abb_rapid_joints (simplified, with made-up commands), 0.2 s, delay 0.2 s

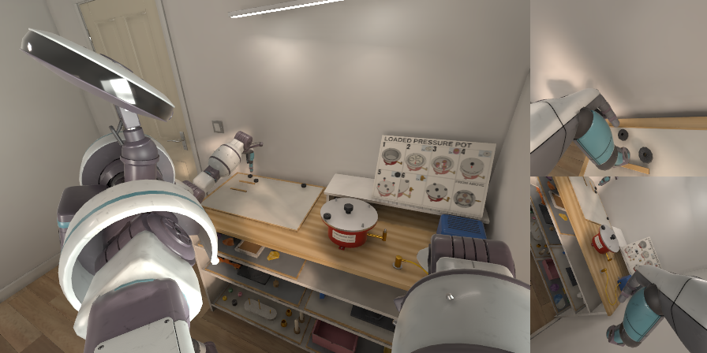R joints 46 103 -36 128 87 -34 -28, 545 -452 1138, 37 -27 -89, 58 81 -1, 34, tips 21 21 153, 21 96 155, 9 54 93. L joints 41 39 15 76 5 -84 39, 672 790 929, -1 -2 -100, -43 -90 2, 30, tips 21 -24 153, 22 -93 155, 8 -55 93. Torso joints 527. Base. Camera 76 -598 1640, 39 79 -46, 87 -49 -10
T_ROB_R: MoveAbsJ [45.8,103.3,-36.4,127.9,86.5,-34.4,-28.5], v10, fine, tool0;
T_ROB_R: g_MoveTo 34.2;
T_ROB_R: Set_thumb [21.4,20.5,153.4];
T_ROB_R: Set_index [21.2,95.8,154.6];
T_ROB_R: Set_middle [8.6,54.5,92.6];
T_ROB_L: MoveAbsJ [40.6,39.4,15.0,75.5,5.2,-83.7,38.7], v10, fine, tool0;
T_ROB_L: g_MoveTo 29.5;
T_ROB_L: Set_thumb [21.4,-23.7,153.1];
T_ROB_L: Set_index [21.9,-92.7,154.7];
T_ROB_L: Set_middle [8.1,-54.6,93.0];
Set_torso [527.1];
Set_base [0.0,0.0,0.0];

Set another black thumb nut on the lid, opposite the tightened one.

T_ROB_R: MoveAbsJ [45.8,103.3,-36.4,127.9,86.6,-34.4,-28.6], v10, fine, tool0;
T_ROB_R: Set_thumb [21.4,20.7,153.4];
T_ROB_R: Set_index [21.1,95.8,154.6];
T_ROB_R: Set_middle [8.6,54.6,92.1];
T_ROB_L: MoveAbsJ [43.6,39.8,14.6,69.9,1.0,-82.4,43.0], v150, fine, tool0;
T_ROB_L: g_MoveTo 30.3;
T_ROB_L: Set_thumb [21.0,-23.8,153.1];
T_ROB_L: Set_index [21.2,-93.1,154.6];
T_ROB_L: Set_middle [8.5,-54.3,92.6];
Set_base [0.0,-0.1,0.0];
